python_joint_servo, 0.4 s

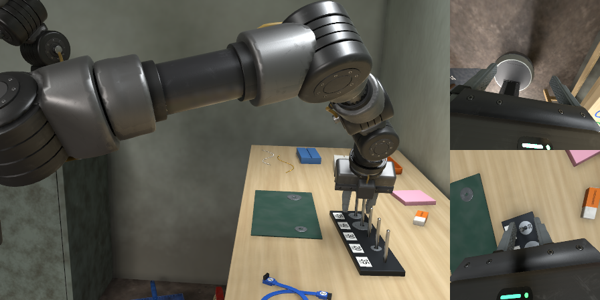R joints -55 118 18 69 -24 24 105, 590 -676 32, 50 4 -87, 9 -100 0, 37. L joints 139 -14 -130 97 -30 41 -154, 454 -52 144, 0 0 -100, 0 -100 0, 110. Torso joints 600. Camera -375 -604 399, 94 21 -26, 22 -97 1
right.servo_j([-0.959, 2.059, 0.318, 1.205, -0.414, 0.419, 1.838])
right.gripper.move(0.037)
left.servo_j([2.422, -0.248, -2.275, 1.699, -0.530, 0.709, -2.681])
left.gripper.move(0.110)
torso.move(0.600)

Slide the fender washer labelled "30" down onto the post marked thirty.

right.servo_j([-0.978, 2.055, 0.324, 1.206, -0.399, 0.409, 1.840])
